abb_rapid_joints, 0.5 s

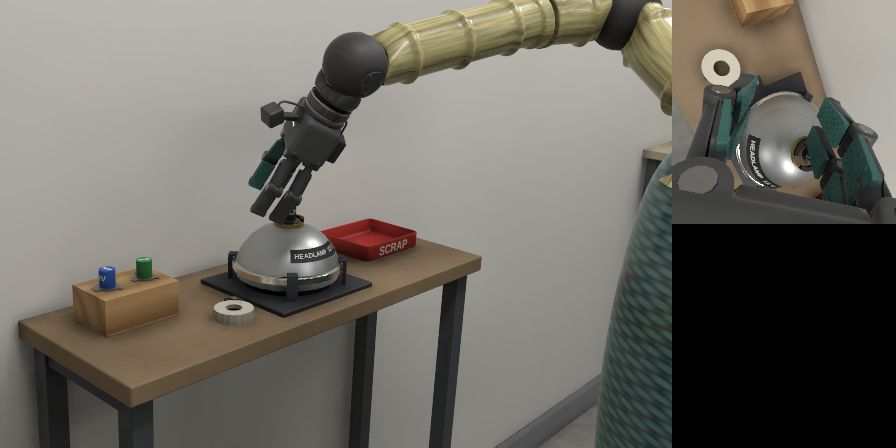R joints 123 12 78 106 90 63 29, 663 243 169, 46 28 -85, 85 -41 33, 58. Torso joints 504. Camera -342 824 466, 79 -55 -28, -56 -83 5
MoveAbsJ [122.8,11.9,78.5,106.2,90.1,62.6,29.2], vmax, fine, tool0;
g_MoveTo 58.4;
Set_torso [504.0];

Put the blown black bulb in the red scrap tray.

MoveAbsJ [120.2,23.4,77.2,120.1,59.7,57.8,75.8], vmax, fine, tool0;
g_MoveTo 46.7;
